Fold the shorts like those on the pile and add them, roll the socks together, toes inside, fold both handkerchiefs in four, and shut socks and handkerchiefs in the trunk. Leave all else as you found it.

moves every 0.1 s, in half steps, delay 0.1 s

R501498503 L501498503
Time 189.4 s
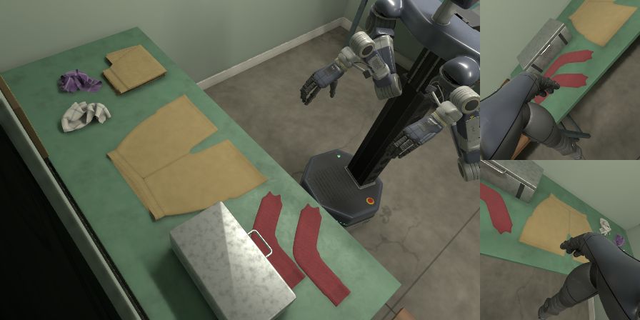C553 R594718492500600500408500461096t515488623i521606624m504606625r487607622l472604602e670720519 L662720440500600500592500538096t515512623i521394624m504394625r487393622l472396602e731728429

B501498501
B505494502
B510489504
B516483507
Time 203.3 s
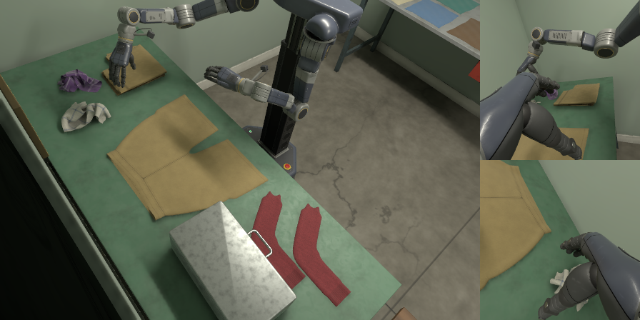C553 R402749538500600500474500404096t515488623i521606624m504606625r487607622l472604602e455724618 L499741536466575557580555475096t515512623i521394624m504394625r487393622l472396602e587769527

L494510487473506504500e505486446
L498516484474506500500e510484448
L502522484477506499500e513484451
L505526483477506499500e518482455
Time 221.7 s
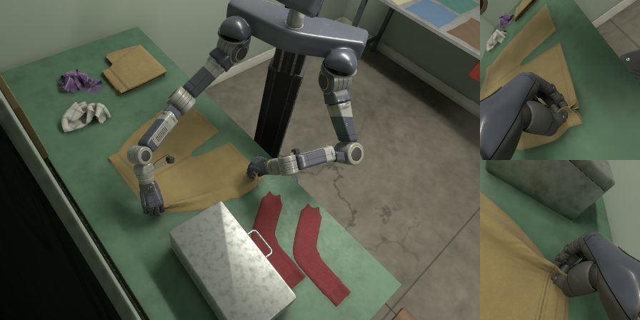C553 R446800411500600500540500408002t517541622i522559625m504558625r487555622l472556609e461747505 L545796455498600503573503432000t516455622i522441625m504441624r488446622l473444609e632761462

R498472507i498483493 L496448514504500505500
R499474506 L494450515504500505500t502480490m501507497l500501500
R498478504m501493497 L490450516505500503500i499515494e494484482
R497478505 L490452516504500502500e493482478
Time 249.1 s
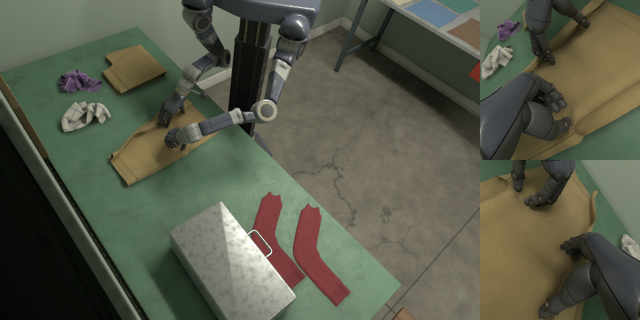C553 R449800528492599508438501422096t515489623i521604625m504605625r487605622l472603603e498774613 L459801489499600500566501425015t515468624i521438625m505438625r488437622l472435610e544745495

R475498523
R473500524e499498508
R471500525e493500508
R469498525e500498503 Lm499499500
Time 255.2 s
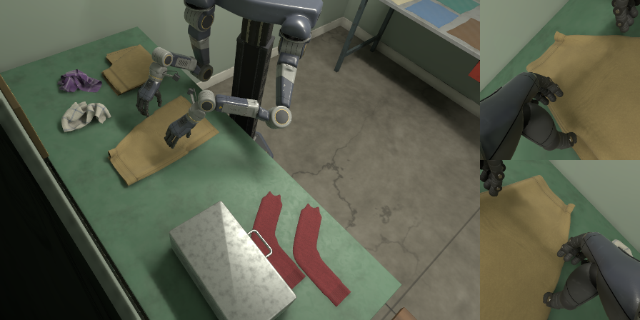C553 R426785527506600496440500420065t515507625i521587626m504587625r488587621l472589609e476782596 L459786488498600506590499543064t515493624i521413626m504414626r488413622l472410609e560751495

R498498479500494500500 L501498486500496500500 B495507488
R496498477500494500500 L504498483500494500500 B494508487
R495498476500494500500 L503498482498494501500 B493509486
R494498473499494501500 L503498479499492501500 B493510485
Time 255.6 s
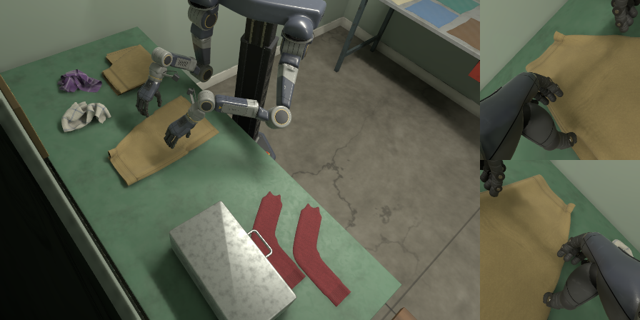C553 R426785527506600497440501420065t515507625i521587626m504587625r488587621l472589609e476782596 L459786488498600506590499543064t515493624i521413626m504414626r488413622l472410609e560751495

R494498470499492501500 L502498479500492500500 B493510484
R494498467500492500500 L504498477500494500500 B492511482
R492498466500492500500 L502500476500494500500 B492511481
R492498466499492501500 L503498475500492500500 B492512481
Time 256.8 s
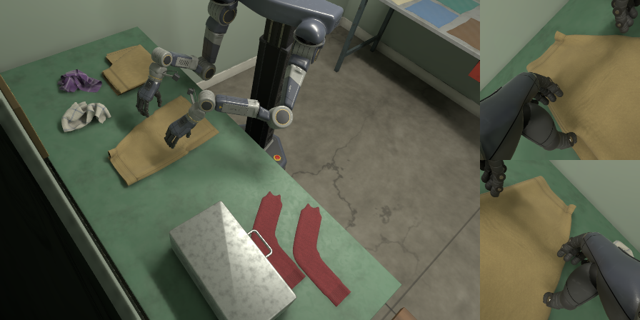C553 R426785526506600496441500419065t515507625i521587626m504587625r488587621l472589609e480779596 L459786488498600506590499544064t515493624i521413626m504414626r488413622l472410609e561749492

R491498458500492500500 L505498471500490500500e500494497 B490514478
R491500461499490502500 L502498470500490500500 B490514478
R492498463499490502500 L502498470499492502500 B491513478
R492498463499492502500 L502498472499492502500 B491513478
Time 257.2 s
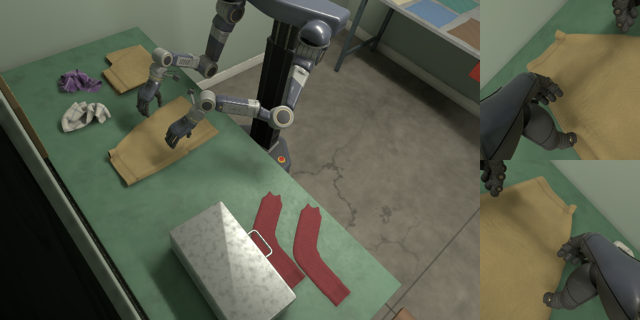C553 R427785526506600496441500419065t515507625i521587626m504587625r488587621l472589609e482776597 L459786488498600506590499544064t515493624i521413626m504414626r488413622l472410609e562747491

R490498460500492500500 L504500472500490500500 B491513479
R493498462500492500500 L504500474500492500500 B491513479
R494498464499492502500 L504498474500492500500 B491512480
R493498465500492500500 L504498474500492500500 B491512481
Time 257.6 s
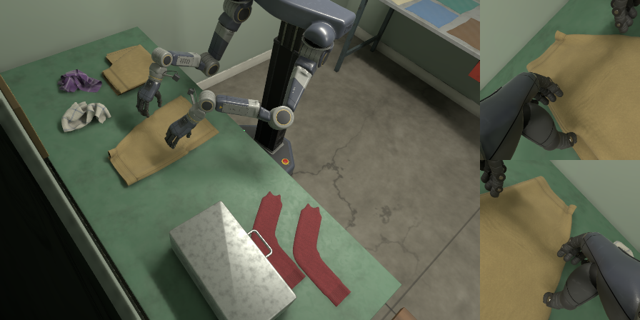C553 R426785526506600496441500419065t515507625i521587626m504587625r488587621l472589609e484773597 L459786488498600506590499544064t515493624i521413626m504414626r488413622l472410609e562747491

R493498468500492500500 L502498476500492500500 B492511482
R494498469497494501500 L502498476500492500500 B492511483
R494498469497494501500 L502498479500494500500 B493510484
R494498472500494500500 L504498479499494502500 B493509484
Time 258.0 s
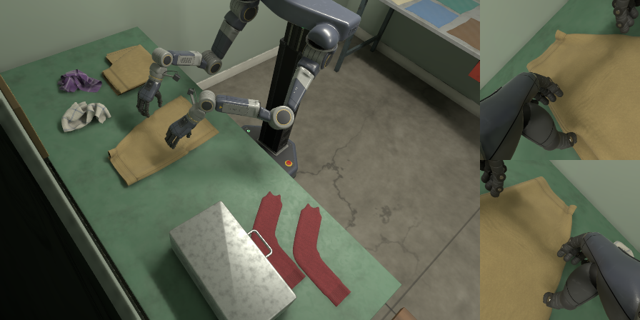C553 R427785526506600496441500419065t515507625i521587626m504587625r488587621l472589609e487770597 L459786488498600507590499545064t515493624i521413626m504414626r488413622l472410609e562746490

R495498475500494500500 L504498479497494501500 B494509485
R495498478500494500500 L503500484498494499500 B494508487
R497498479 L502498486500496500500 B495507488
R498498481499496502500 L501498487500496500500 B495506489
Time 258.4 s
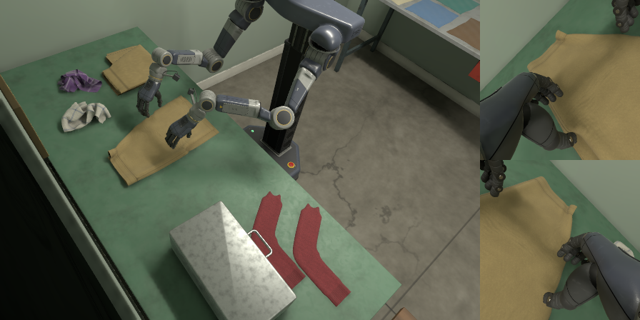C553 R427785526506600496441501419065t515507625i521587626m504587625r488587621l472589609e488767597 L459786488498600506590500544064t515493624i521413626m504414626r488413622l472410609e562746489

R498500486499496502500 L502498490500496500500 B496506491
R497498488500496500500 L503500493 B496505493
R498498488 L504500491500498500500 B497504494
R499498491 L502498494500498500500 B498503495
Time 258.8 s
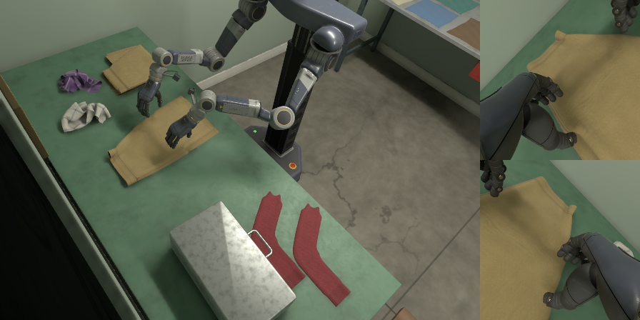C553 R427785526506600496441500419065t515507625i521587626m504587625r488587621l472589609e490765597 L460786488498600506590500544064t515493624i521413626m504414626r488413622l472410609e563745489

R500498496 L502498496500498500500 B499502496
R501498498500498500500 B499502498
hold
R502498501
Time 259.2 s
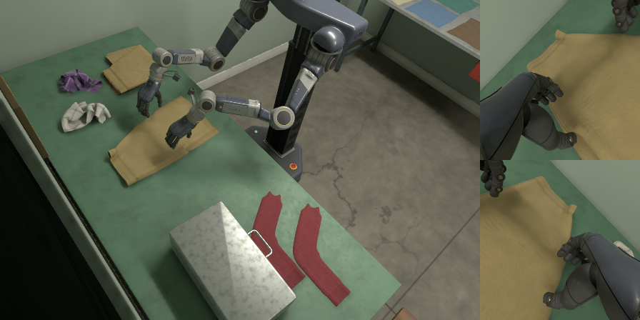C553 R427785526506600496442501419065t515507625i521587626m504587625r488587621l472589609e491764597 L460786488498600506590499544064t515493624i521413626m504414626r488413622l472410609e563745489

hold
hold
R502514501 L499512502
R504528502 L498526504
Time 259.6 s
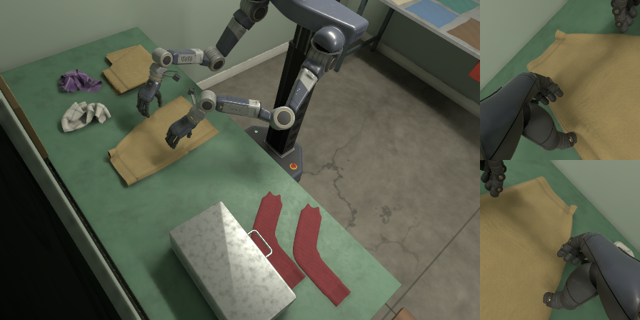C553 R427785526506600496442500419065t515507625i521587626m504587625r488587621l472589609e491764597 L460786488498600506590499544064t515493624i521413626m504414626r488413622l472410609e563745489

R504534502 L498532506
R504534502500502500500 L496530505499502502500
R504534502 L497530503
R504532502 L498530504
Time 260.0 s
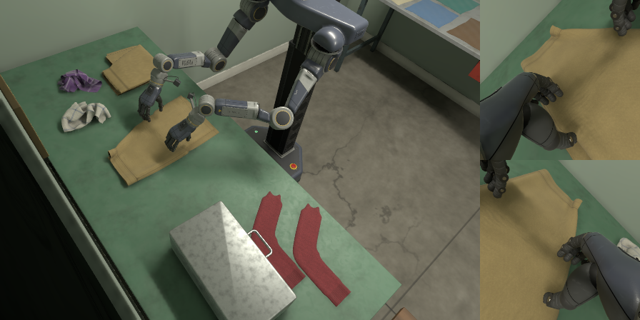C553 R427793526506600496441501419065t515507625i521587626m504587625r488587621l472589609e493766598 L458793489497600506590500543064t515493624i521413626m504414626r488413622l472410609e562748491

R504532502499500502500 L498530506
R504532502 L498528506
R502518501 L499516502
L500504500
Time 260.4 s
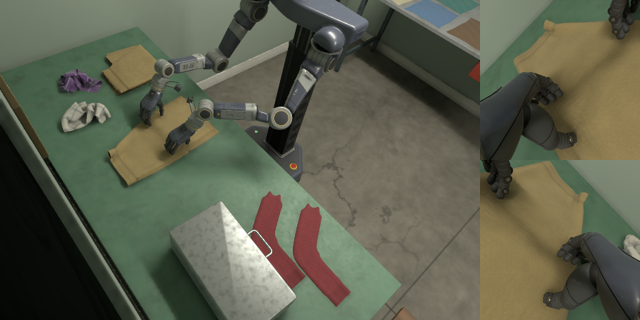C553 R427800526506600496441500419065t515507625i521587626m504587625r488587621l472589609e495768599 L458800489497600506590500543064t515493624i521413626m504414626r488413622l472410609e562750493

R502498501500502500500
hold
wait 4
R504498502
hold
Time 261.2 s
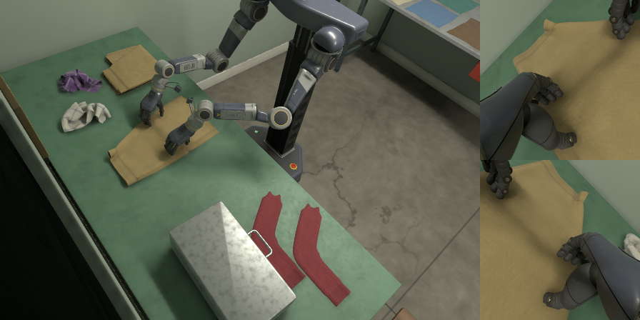C553 R427800526506600496440500420065t515507625i521587626m504587625r488587621l472589609e495768599 L457800489497600506590500543064t515493624i521413626m504414626r488413622l472410609e562750493

hold
hold
L504500502
R502502501 L504504502
R503504499 L502506501502500501500
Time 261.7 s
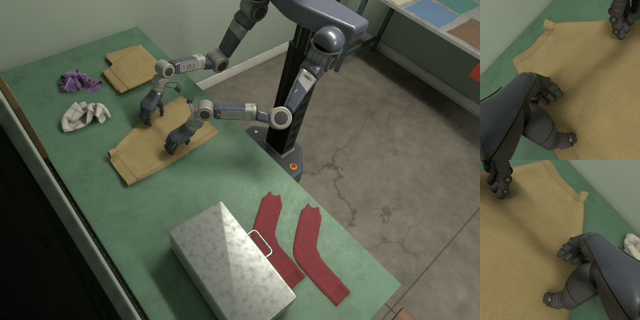C553 R427800526506600496440500420065t515507625i521587626m504587625r488587621l472589609e495768599 L457800489497600506590500543064t515493624i521413626m504414626r488413622l472410609e562750493

R503506499 L502506501
R502506501 L501508503
Lm501499500
R502506501
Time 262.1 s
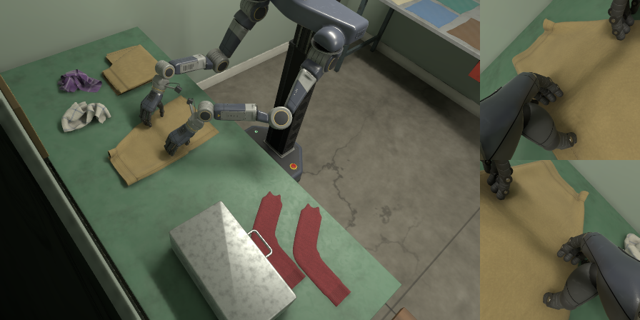C553 R427801526505600496440500420065t515507625i521587626m504587625r488587621l472589609e495768599 L457801489496600506590501543064t515493624i521413626m503414625r488413622l472410609e562750493

R502508501 L504508502i499500499
hold
R504508502i500500499 L503510503
L501510503m500498501
Rt501500500 Lt501500500r500500499
hold
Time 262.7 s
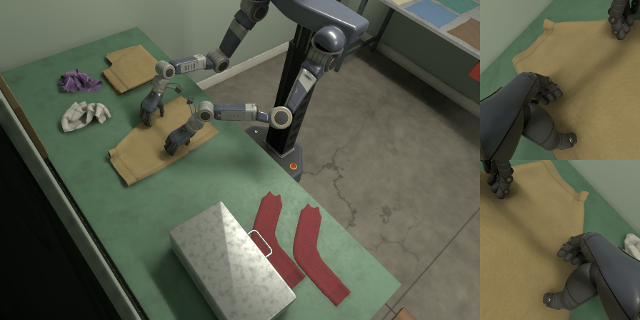C553 R427801526505600495440499420065t515507625i521587625m504587625r488587621l472589609e496768600 L457801489496600506590501543065t515494624i521413625m504414625r488413621l472410609e562750493

Rm500501501 Lm501498501
Ri500500501
Rt501502500i500497501m500499501r500494500l500494500 Lt501497500i500503500m500500501r500507500l500507501
Rt501508500i500494500m500498500r500493500l500493500 Lt501492500i500505500m500502500
Rt501514500i500491500m500496500 Lt501488499i500507500m500503500
R504510502t501516499i500491500m500495500r500497500 Lm500503500r500503500l500503500
Rt501516498i500491499m500493499r500496500l500497500 L504510502t500488499i500507500m500505500r500503500l500504500
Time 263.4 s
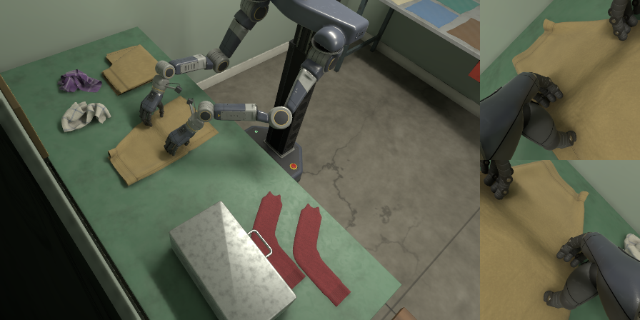C553 R427801526505600495440499420058t515511625i521582625m504586625r488581621l472582609e496768599 L457801489496600506590501543058t515489624i521417625m504415624r488419621l472417610e562750494

Rt500510499m500493500r500494500l500494500 Lt500493500m500506500r500504500l500505500
Rt500505499i500496499r500496500l500496500 Lt500496500r500505500
Rt499497500i500501500m500498500r500501500l500501500 Lt500499500m500505501r500505500l500504500
Rt499492501i500505501m500501501r500505500l500505500
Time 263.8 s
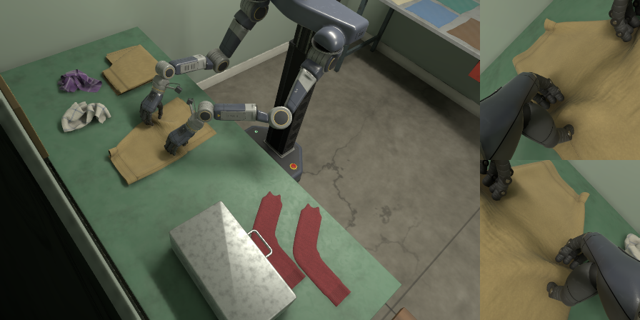C553 R427801526505600495440499420039t516523624i521574625m504580624r488576622l472577609e496768599 L457801489496600506590501543045t515481624i521423625m504419624r488423621l472422610e562750494

Rt499490501i500506501r500505500l500505500 Lt500501500
Rt499490501i500506501 L506512502r500502500l501502500
Rt500491500i500505500m500501501
Rt500493500i500504500 Lt500501500
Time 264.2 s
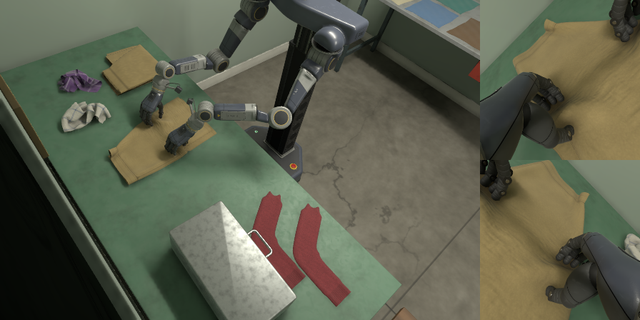C553 R427801526505600495440499420049t515516624i521579626m504580625r488581622l472583609e496768599 L457801489496600506590501543045t515482624i521424625m504420625r488427621l472425610e562750494

Ri500504500m500502501
R502508501t500504500i500499500m500500501r500494500l500494500 Li501500500r500499500l500499500
Rt500510499i500495499m500499500 Lt500502500i500499500m500502500r500497500l500497500
Rt501517498i500492499m500497500 Lt500502501i500498501r500494500l500494500
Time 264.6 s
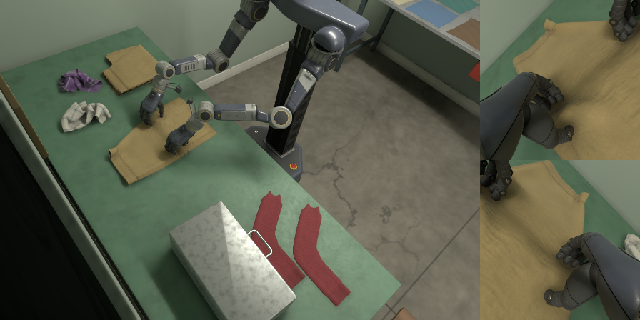C553 R427801526505600495440499420054t515511624i521581625m504580625r488580622l472581609e495768599 L457801489496600506590501543046t515482624i521424625m504420625r488428621l473426610e562750494

Rt501517498i500491499m500497500 Lt500503501r500494500l500494500
Rt501515498i500492500m500495500r500498500l500498500 Lt500499500i500501500m500500501r500501500l500501500
Rt500508499m500494500r500496500l500496500 Lt500494499i500503499m500502500l500504499
Rt500501500r500495500l500495500 Lt500490499i500505499m500503500r500504500
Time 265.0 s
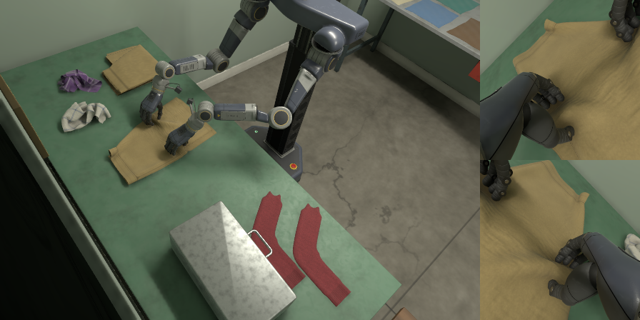C553 R427801525505600495440499420032t516528622i521572625m504578625r488575622l472577609e495768599 L457801489496600506590501543047t515483624i521423626m504419625r488423621l473421610e562750494

Rt499498501m500495500r500495500l500495500
Rt500497501l500497500 L504510500t501487498i500506499m500504500
Rt499494501i500502500m500498500r500501500l500501500 Lt501487497i500507499m500506500r500502500l500502500
Rt499491502i500504501m500500501r500505500l500505500 Lt500491498r500503500l500503500
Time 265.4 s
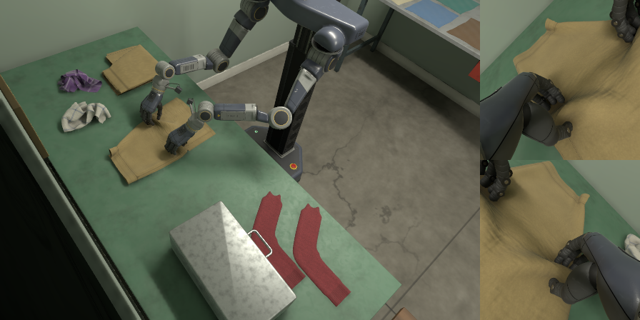C553 R427801525505600495440499420027t516529623i521570625m504574624r488569622l472571609e495768599 L457801489496600506590501543035t516474623i521428625m504421624r488426621l473425609e562750494

Rt499490502i500505501m500501501r500506500l500506500 L506510502t500499500i500503500r500503500l500503500
Rt500491501i500505500 Lt499503502i500501501r500503500l500503500
Rt500492501i500504500 Lt500505502i500499501
Rt500493500 L506512500m500503501r500502500l500502500
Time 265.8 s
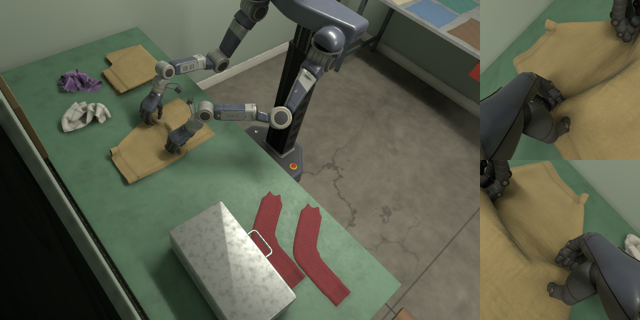C553 R427801525505600495440499420037t515522624i521573625m504575625r488575622l472576609e495768599 L457801489496600506590501543026t516468622i521432625m504424624r488430621l473428609e562750494

Lt500504501r500503500l500502500
Rt500503500i500499500r500495500l500495500 Lr500502500
R503508503t500510499i500496500m500498500 Lt499505501i500498500r500498500l500498501
Rt501517497i500493499m500497499 Lt499507501i500496500m500503500r500495500l500495500
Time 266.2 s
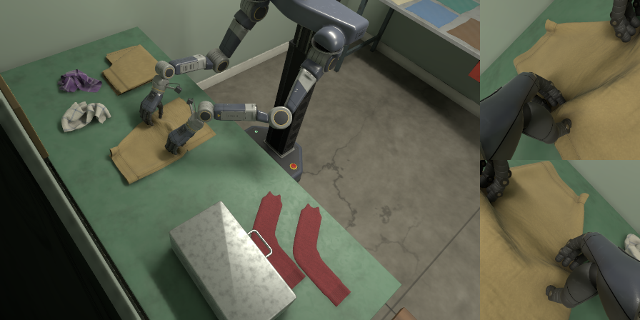C553 R427801525505600495440499420042t515518624i521575625m504575625r488574622l472576609e495768599 L457801489495600506590502543028t516471623i521432625m504424625r488433621l472430609e562750494

Rt501519496i500492498m500495499 Lt499507501r500495500l500495500
Rt501517496i500491498m500494499r500498500l501498500 Lt500504501i500499501m500506501r500499500l500499500
Rt501509498i500494499r500497500 Lt500498500i500501500m500501500r500503500l500503500
Rt500502500i500497500m500496500r500496500l500497500 Lt500493499i500503500m500501500
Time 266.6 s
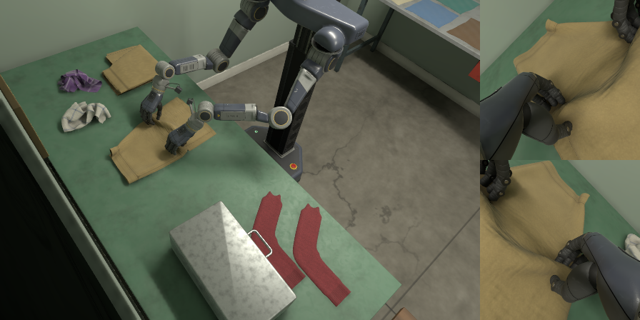C553 R427801525505600496440499420018t516537621i521567624m504572624r488570622l472571609e495768599 L457801489496600506590501543033t515475624i521429625m504425625r488428621l472426609e562750494

Rt499497502i500500501r500496500l500496500 Lt501489498i500505499m500502499l500503500
Rt499496502m500497501 L506512500t501485496i500508498m500504499
Rt499495502r500497500l500497500 Lt501485495i500508498m500505499r500501500
R503508503t500499500i500499500m500496500l500498500 Lt501483494i500510498m500507500r500502500l500501500
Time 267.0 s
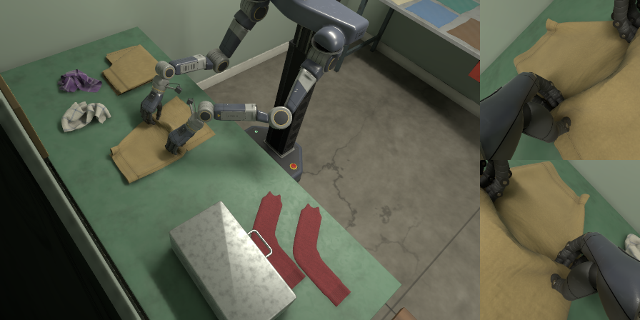C553 R427801525505600495440499420016t516537622i521565624m504570624r488566622l472567609e496768599 L457801489496600506590501543022t516466622i521433624m504425624r488431621l472430609e562750494

Rr500497500l500498500 Lm500506500l500502500
Rt500504499i500497500m500496500 Lt501487495i500510497m500507499r500502501
Rt501508498i500495499m500495500 L506512500t501488495i499511497m500507499r500502501l500503500
Rt502516495i500491498m500494499l500499500 Lt502487494m500506499r500503500
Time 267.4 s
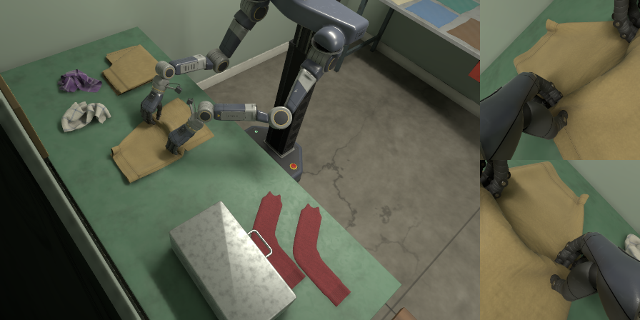C553 R428801525505600495440499420015t516536622i521564624m504567624r488563622l472565609e496768599 L457801489496600506590501543008t516457620i521437624m504430624r488433621l472431609e562750494

Rt502517493i499490497m500493498r500499500l500498500 Lt502486494i499512496m500504499l500503500
Rt502518492i499489496m500492498r500498500l500498500 Lt502485494i500513496m500504499r500503500
Rr500497500l500498500 L506512500r500503500l500502500
Ri500488496 Lm500505499r500503500
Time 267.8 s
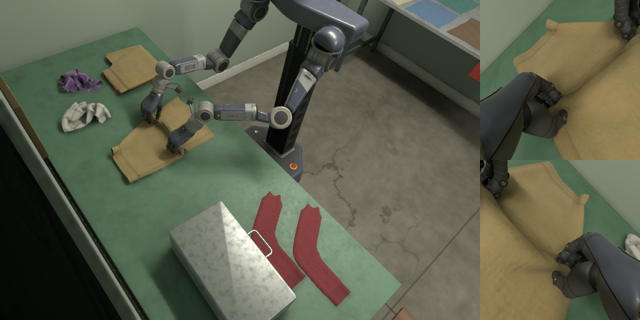C553 R428801525505600495440499420004t516543621i521561624m504563624r488562622l472563609e496768599 L457801490496600506590501543005t516456620i521437624m504434623r488435622l472435609e562750494

Rt502517492m500494498l500498500 Lt502485493i499514496r500503499l500502500
Ri499487496m500493498r500497499 Lr500503499
Ri499487496 Lt502484493i499515495m500505499
Lr500502500
Rt502518492m500493498l500499500 Lr500502500l501501500
Rr500498500
Ri499486496 Lm500506498
Rt502519491i499486495m500492497r500497500 Lt502483492
Rl500499500
Ri500485495 Li499516495r500502500
hold
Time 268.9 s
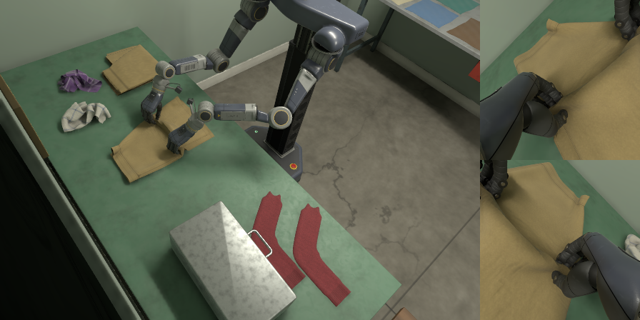C553 R428801525505600495440499420003t517543621i521561625m504562625r487559623l472559609e496768599 L457801490496600506590501543004t516455621i521437625m504435624r488439622l473438609e562750494

hold
Ll500501500
Rr500497499
R502502505l500499500 L506506500
R502484505 L506488500499500497500
R500466504500500500500t502520491m501492498 L504468500
R498452504 L504454500t502482492i500516495m501505499r500502500
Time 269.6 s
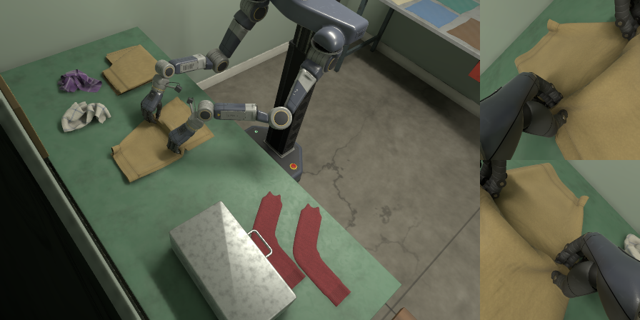C553 R428799526506600496440500420003t517543621i522561625m504561624r487557622l472558609e495768599 L457800490497600506590501543003t516455621i520438625m504437624r488440622l473439609e562750493

R501448503499500502500i499485494m501492497 L504448500499500502500
R501448503498500504500t501521490i499484494r500498500l501499500 L504448500i500516494l500501500
R501448503 L503450499497500501500t502481491i499517494m500506498r500502499
R501450503i498484494 L502450501l500502500
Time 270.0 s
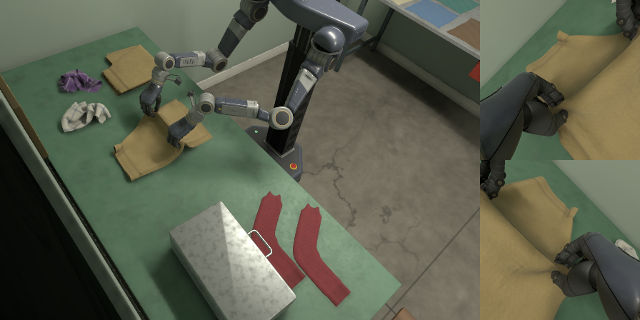C553 R427788526504600495441498420003t517543622i522561625m504560625r487557622l472557609e493767599 L457789489496600505590502543003t517456621i522438625m504437624r488441622l473439609e562748491

R501452503 L502450501e494478489
R502450501497500501500 L503450499499500502500t502480490e495476487
R502450501 L504452500i499518494
R501450503499500502500m500492497 L504450502497500501500
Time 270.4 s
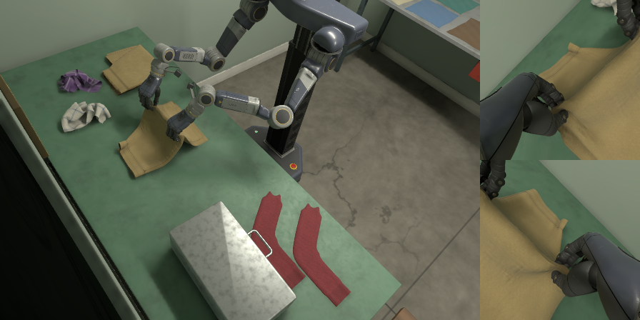C553 R427778526503600494441497420003t517543622i521561625m504560625r487556622l473557609e491764597 L457778489495600504590503543003t517456622i521438626m504438624r488442621l473441609e561744489

R501452503499500502500 L502450501
R499450502 L502450501m500506498r500502500
R499450502498500504500 L503452499499500502500t502479490
R501450503 L503450499497500503500l500501500
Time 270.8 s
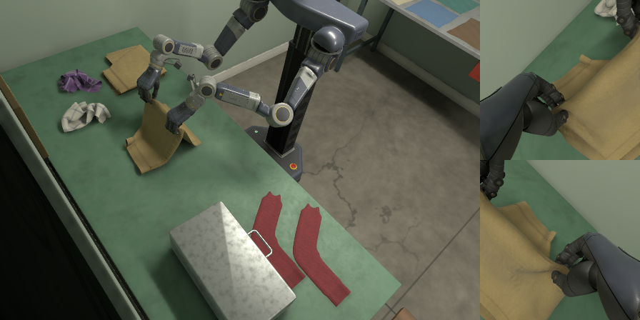C553 R427767526502600493441496420003t517543622i521561625m504560625r487556622l473557609e488761595 L457768489494600503590504543003t516456622i521438626m504438624r487442622l473441609e559740487

R504450502497500503500t502521490r500498499 L504450500497500503500i499518493
R502450501497500503500 L504450502497500503500m501507497r500502500
R501450503497500503500 L504450502497500503500e495476491
R501450503497500503500 L502450501498500504500e495474491
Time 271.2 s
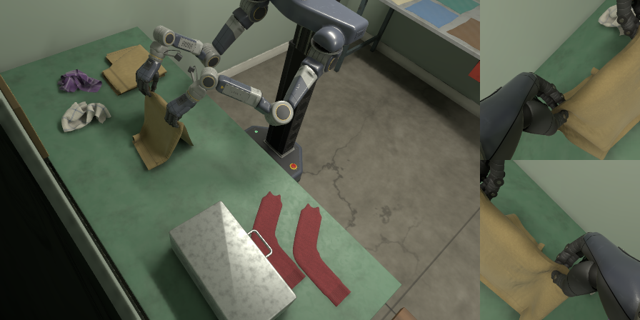C553 R427757526500600491441493420003t517543622i521561625m504560625r487555622l473557609e485757594 L457757489492600501590507543002t517456622i522438626m504438625r487443622l473442609e558736486

R503450503498500504500 L503450499498500504500e494476493
R502450501498500506500 L504450500497500503500e493476495
R502450501m500491496 L504450502497500503500
R501450503497500503500t502521490l500499500 L502450501496500505500
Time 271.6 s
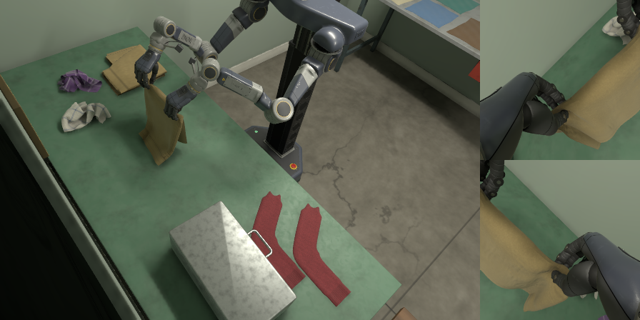C553 R427746526497599489441489420002t517543622i521561625m504560625r487555622l473557609e482753592 L457746489489599499590510542002t517456622i522438626m504438624r487444622l473442609e557730484

R503450503497500503500 L504452502
R504450502497502503500 L504450502497500503500
R502448501497502503500i500483494 L504450502497500503500
R501450503498500504500 L504450502498500504500
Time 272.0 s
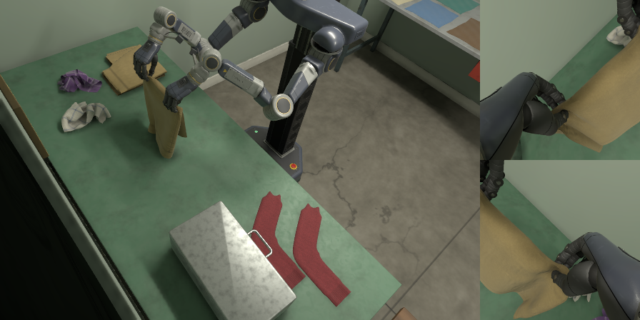C553 R427736526495599487441486421002t517543622i521561625m503560625r487555622l473556609e479748590 L457736489487599496590513542002t517456622i522438626m504438625r487444622l473442609e556726484

R503456503498500504500t502522490 L502454501498500504500
R504474502 L502474501
Rt501522489i498483493
Rt501522489r501498500
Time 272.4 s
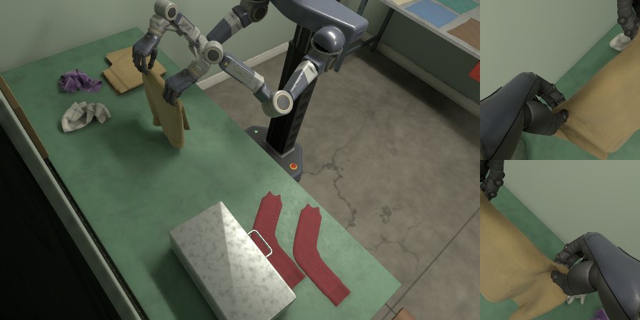C553 R427728526493599486441484421002t518543622i522561626m503560625r487555622l473556609e476743588 L457729489485599496589515542002t517456622i522438626m504438624r487444622l473442609e554721484

Ri498482493
L504498500
hold
hold
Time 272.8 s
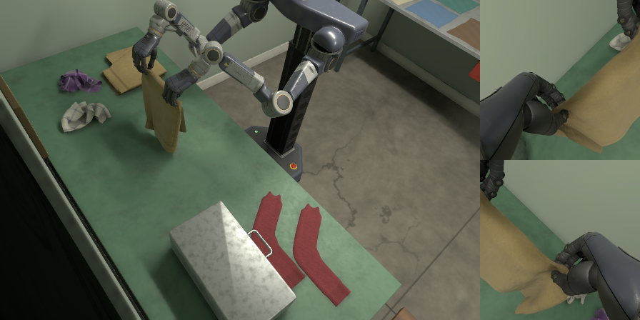C553 R427729526493599486441484421002t517543622i521561626m503560625r488554622l473556609e477743588 L457729489485599496589515542002t517456622i522438626m504438624r487444622l473442609e554722484

hold
hold
hold
hold
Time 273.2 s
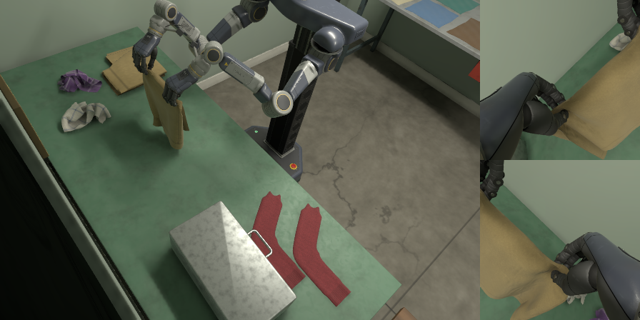C553 R427729526493599486441484421002t517543622i521561626m503560625r488554622l473556609e477743588 L457729489485599496589515542002t517456622i522438626m504438624r487444622l473442609e554722484

hold
L504498502
hold
hold
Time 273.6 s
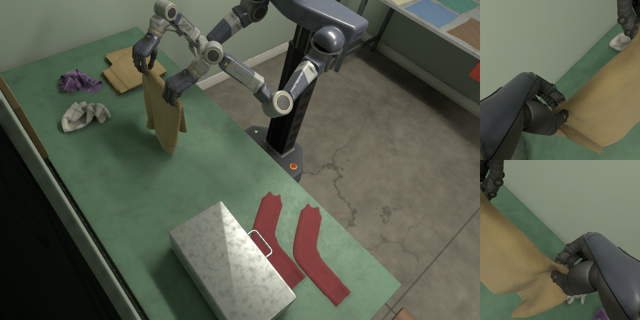C553 R427729526493599486441484421002t517543622i521561626m503560625r488554622l473556609e477743588 L457729489485599496589515542002t517456622i522438626m504438624r487444622l473442609e554722484

hold
hold
hold
hold
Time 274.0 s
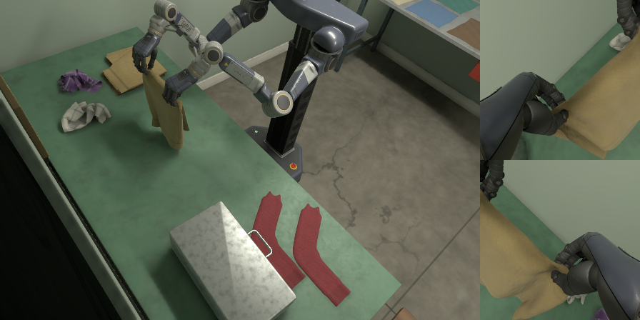C553 R427729526493599486441484421002t517543622i521561626m503560625r488554622l473556609e477743588 L457729489485599496589515542002t517456622i522438626m504438624r487444622l473442609e554722484

hold
hold
hold
hold
